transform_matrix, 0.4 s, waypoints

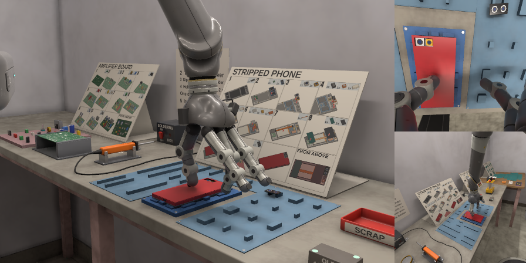R 516 91 51, 3 -9 -100, 38 -92 9, 75, tips 0 -50 176, 30 121 160, 0 48 178, -30 124 158. Base. Camera 204 -671 308, 35 92 -19, 94 -35 0
matrix: 0.926 0.377 0.032 0.516 0.379 -0.921 -0.089 0.091 -0.004 0.095 -0.995 0.051; gripper: 0.075; thumb: 0.000 -0.050 0.176; index: 0.030 0.121 0.160; middle: 0.000 0.048 0.178; ring: -0.030 0.124 0.158
base: 0.000 0.000 0.000

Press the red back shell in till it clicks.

matrix: 0.926 0.376 0.038 0.516 0.378 -0.921 -0.095 0.089 0.000 0.102 -0.995 0.030; gripper: 0.074; index: 0.030 0.125 0.156; ring: -0.030 0.125 0.157
